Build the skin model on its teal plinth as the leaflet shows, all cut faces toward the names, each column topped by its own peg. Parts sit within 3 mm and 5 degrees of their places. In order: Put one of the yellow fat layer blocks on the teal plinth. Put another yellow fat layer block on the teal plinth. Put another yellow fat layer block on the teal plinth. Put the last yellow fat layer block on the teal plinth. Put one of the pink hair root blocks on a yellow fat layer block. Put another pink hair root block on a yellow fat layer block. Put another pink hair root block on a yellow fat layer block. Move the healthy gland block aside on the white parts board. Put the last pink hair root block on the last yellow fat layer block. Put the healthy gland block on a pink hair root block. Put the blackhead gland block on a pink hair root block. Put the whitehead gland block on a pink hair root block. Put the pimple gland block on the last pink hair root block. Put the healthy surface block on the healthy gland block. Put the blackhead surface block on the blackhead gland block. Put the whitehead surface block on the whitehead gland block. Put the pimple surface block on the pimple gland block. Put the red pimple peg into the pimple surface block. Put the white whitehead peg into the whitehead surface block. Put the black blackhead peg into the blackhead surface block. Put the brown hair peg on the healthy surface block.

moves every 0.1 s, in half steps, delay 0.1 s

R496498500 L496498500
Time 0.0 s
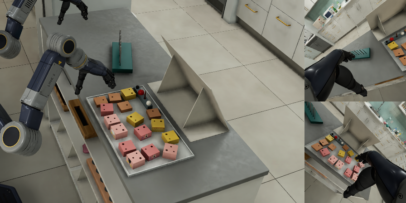C539 R466714533500600500584500555096t515488623i521606624m504606625r487607622l472604602e421712463 L434708638500600500416500445096t515512623i521394624m504394625r487393622l472396602e379708579

R496492500 L496494500
R498480500e502482502 L496480502e500482500
R498464502e502466502 L496464502e502464504
R496450502e502454502 L496450502e502454504
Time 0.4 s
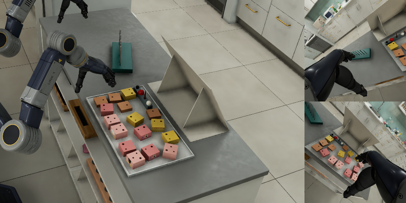C539 R467711533500600500584500555096t515488623i521606624m504606625r487607622l472604602e421711463 L434705638500600500416500445096t515512623i521394624m504394625r487393622l472396602e379706579

R494446501e502452502 L496448500e502450504
R496448502e502452502 L496450500e500450500
R498456500e500458500 L498458500e500458500
R498470500e498468498 L498470502e500468500
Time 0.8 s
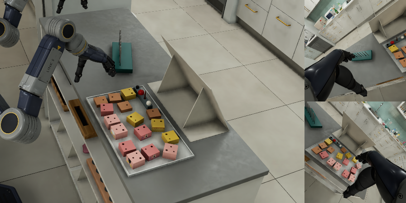C539 R466700533500600500584500555096t515488623i521606624m504606625r487607622l472604602e422700463 L434694637500600500416500445096t515512623i521394624m504394625r487393622l472396602e379696580

R496486500 L496486502
R496496502e500498500 Le500496500
hold
hold
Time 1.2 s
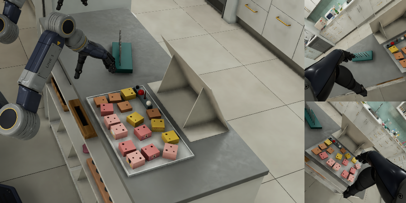C539 R466698533500600500584500555096t515488623i521606624m504606625r487607622l472604602e421696463 L434691638500600500416500445096t515512623i521394624m504394625r487393622l472396602e379692579

hold
B500500499
B504498493
B512495481
B520491467
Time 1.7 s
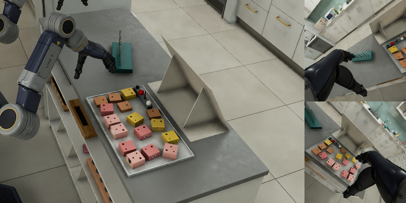C539 R466697532500600500584500554096t515488623i521606624m504606625r487607622l472604602e421696462 L435691637500600500416500446096t515512623i521394624m504394625r487393622l472396602e380692579

B527488454
B533485444
B538482436
B541480430
